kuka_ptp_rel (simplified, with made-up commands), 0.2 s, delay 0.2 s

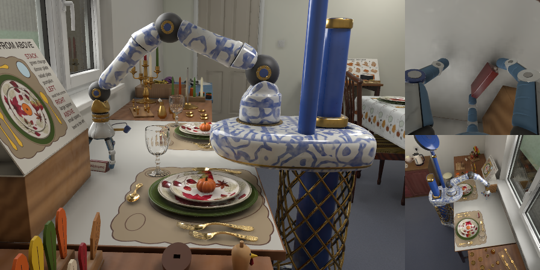R joints 4 60 1 78 -1 42 -76, 614 -29 26, 0 0 -100, 28 96 0, 99, tips 0 -57 147, 50 29 147, -50 29 147. Torso joints 559. Base. Camera 266 1224 457, -1 -97 -25, -100 0 2

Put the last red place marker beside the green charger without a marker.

PTP_REL {A1 -0.12, A2 0.04, A3 0.00, A4 -0.10, A5 0.00, A6 0.06, A7 0.11}
GRIP(77.9)
SET_thumb({thumb_x 0.0, thumb_y 1.2, thumb_z 0.0})
SET_index({index_x 2.4, index_y 2.0, index_z 0.0})
SET_middle({middle_x -2.4, middle_y 1.5, middle_z 0.0})
